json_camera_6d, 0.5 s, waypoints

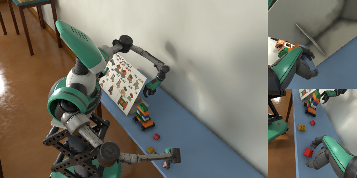R 188 413 1490, -3 79 61, 6 -61 79, 52, tips 15 13 124, 24 80 125, 6 80 125, -10 40 66, -22 39 60. L 112 37 1874, -3 77 63, 88 -28 39, 41, tips 15 -19 124, 24 -75 125, 6 -75 125, -10 -40 66, -21 -39 60. Base. Camera 1285, 3 -78 -63
{"right": {"position": [0.188, 0.413, 1.490], "rotation": [-0.998, -0.057, 0.028, 0.057, -0.613, 0.788], "gripper": 0.052, "thumb": [0.015, 0.013, 0.124], "index": [0.024, 0.080, 0.125], "middle": [0.006, 0.080, 0.125], "ring": [-0.010, 0.040, 0.066], "little": [-0.022, 0.039, 0.060]}, "left": {"position": [0.112, 0.037, 1.874], "rotation": [-0.478, -0.568, 0.670, 0.878, -0.282, 0.388], "gripper": 0.041, "thumb": [0.015, -0.019, 0.124], "index": [0.024, -0.075, 0.125], "middle": [0.006, -0.075, 0.125], "ring": [-0.010, -0.040, 0.066], "little": [-0.021, -0.039, 0.060]}, "base": [0.000, 0.000, 0.000]}

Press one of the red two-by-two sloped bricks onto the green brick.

{"right": {"position": [0.189, 0.428, 1.505], "rotation": [-0.998, -0.057, 0.029, 0.058, -0.613, 0.788], "gripper": 0.037, "thumb": [0.015, 0.020, 0.124], "index": [0.024, 0.072, 0.125], "middle": [0.006, 0.071, 0.125], "ring": [-0.010, 0.041, 0.065], "little": [-0.021, 0.039, 0.060]}, "left": {"position": [0.113, 0.037, 1.874], "rotation": [-0.468, -0.570, 0.676, 0.883, -0.275, 0.380], "gripper": 0.041, "thumb": [0.015, -0.019, 0.124], "index": [0.024, -0.074, 0.125], "middle": [0.006, -0.075, 0.125], "ring": [-0.010, -0.040, 0.066], "little": [-0.022, -0.039, 0.059]}, "base": [0.000, 0.000, -0.001]}
